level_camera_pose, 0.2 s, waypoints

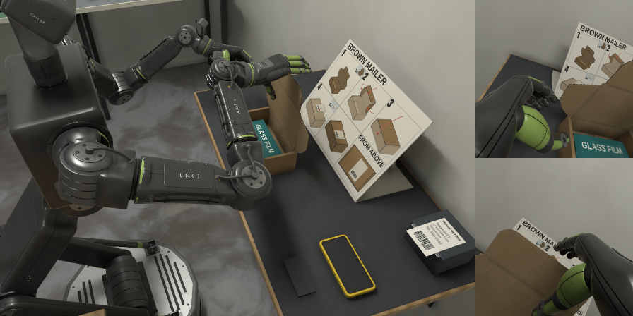R 141 638 922, 57 77 27, 70 -63 32, 96, tips 15 -11 123, 21 104 125, 4 105 125, -13 105 122, -28 103 103. L 22 734 1098, 49 53 -69, -81 -2 -58, 52, tips 15 -13 125, 21 -80 125, 4 -80 126, -13 -81 122, -27 -83 109. Base. Camera 897, 0 71 70, 100 0 0
R535659481557577527570437532096t500500500i500500500m500500500r500500500l500500500 L506683524549553431419498442052t500500500i500500500m500500500r500500500l500500500 B500500500

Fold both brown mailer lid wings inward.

R541666483558576528569435532096 L505683524549553431419498442052t500500499l500499499
